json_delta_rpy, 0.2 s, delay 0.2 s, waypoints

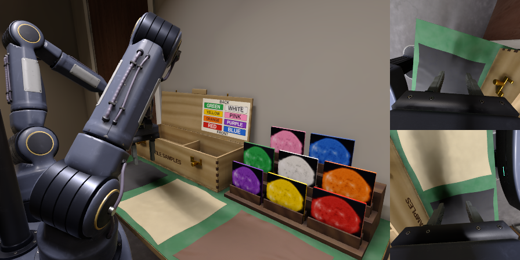R 363 96 103, 0 0 -100, -98 18 0, 52. L 363 321 103, -1 -1 -100, 98 18 -1, 51. Base. Camera -38 -610 412, 66 71 -25, 73 -68 -3

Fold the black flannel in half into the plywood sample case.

{"right": {"position": {"x": -15.0, "y": 27.8, "z": -70.0}, "rotation": {"roll": 0.1, "pitch": 0.0, "yaw": 9.4}, "grip": 0.45}, "left": {"position": {"x": -10.7, "y": 3.2, "z": -70.0}, "rotation": {"roll": 0.1, "pitch": -0.3, "yaw": -9.0}, "grip": 0.44}, "base": {"forward": 0.3, "left": -0.1, "turn_left": 0.0}}
